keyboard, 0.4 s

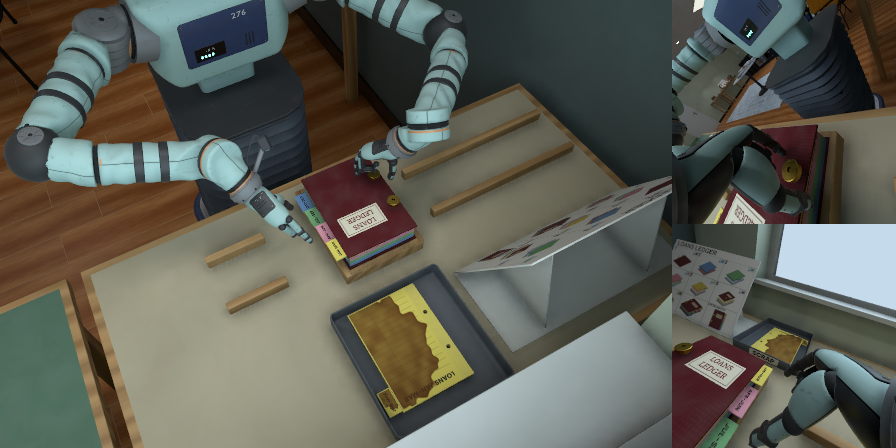R -116 903 618, 44 87 23, 46 0 -89, 51, tips 13 -4 105, 12 82 106, 5 37 62. L 36 937 762, -1 100 0, 98 1 -20, 36, tips 14 -6 105, 13 -74 105, 5 -36 60. Base. Camera 1809, -4 83 56, 100 5 0

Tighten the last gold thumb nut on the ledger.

R> x1 L> r2 z2 middle 0 0 1
